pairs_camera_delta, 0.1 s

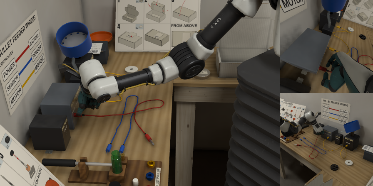R -210 74 1308, -34 88 34, 16 -30 94, 9, tips 16 29 106, 18 63 108, 7 44 64, -10 43 56, -22 42 51. Base. Camera 809, -4 -85 -53

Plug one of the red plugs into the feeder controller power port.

position x=+27 y=-14 z=-13 rotation rx=+0.5 ry=-5.9 rz=-2.9 grip=+5 thumb thumb_x=+1 thumb_y=-2 thumb_z=+0 index index_x=+0 index_y=+6 index_z=-1 middle middle_x=+0 middle_y=+0 middle_z=+6 ring ring_x=+0 ring_y=-1 ring_z=+4 little little_x=+1 little_y=-2 little_z=+6 | base forward=+0 left=+0 turn_left=+0.0
